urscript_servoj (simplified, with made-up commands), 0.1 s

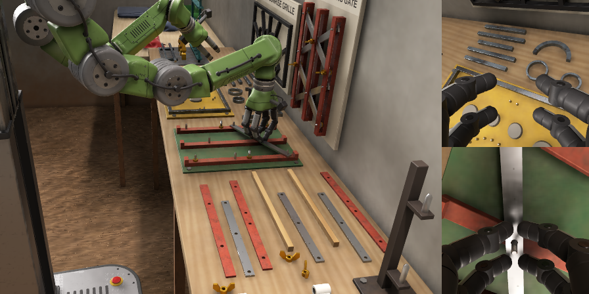R joints -18 22 36 45 133 130 -52, 586 -29 885, 0 0 -100, -92 -40 0, 3, tips 18 -9 145, 18 10 145, -18 10 145, -18 -12 146. L joints 10 -34 67 93 131 95 -121, 532 362 1040, 62 45 -64, 32 -89 -31, 36, tips 18 26 147, 18 -26 147, -18 -26 147, -18 26 146. Torso joints 729. Base. Camera 131 -1098 1447, 27 84 -46, 96 -28 5
right: servoj([-0.3205, 0.3923, 0.6210, 0.7934, 2.3242, 2.2666, -0.9062])
right: rq_move(250)
right: set_thumb([0.018, -0.009, 0.145])
right: set_index([0.018, 0.010, 0.145])
right: set_middle([-0.018, 0.010, 0.145])
right: set_ring([-0.018, -0.012, 0.146])
left: servoj([0.1718, -0.5863, 1.1658, 1.6145, 2.2929, 1.6584, -2.1186])
left: rq_move(182)
left: set_thumb([0.018, 0.026, 0.147])
left: set_index([0.018, -0.026, 0.147])
left: set_middle([-0.018, -0.026, 0.147])
left: set_ring([-0.018, 0.026, 0.146])
set_torso([0.729])
set_base([0.000, 0.000, 0.0000])

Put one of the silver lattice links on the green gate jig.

right: servoj([-0.3202, 0.3918, 0.6250, 0.7924, 2.3198, 2.2718, -0.9102])
right: rq_move(211)
right: set_thumb([0.018, -0.024, 0.146])
right: set_index([0.018, 0.024, 0.146])
right: set_middle([-0.018, 0.024, 0.146])
right: set_ring([-0.018, -0.024, 0.147])
left: set_ring([-0.018, 0.026, 0.147])
set_base([0.000, 0.000, 0.0001])
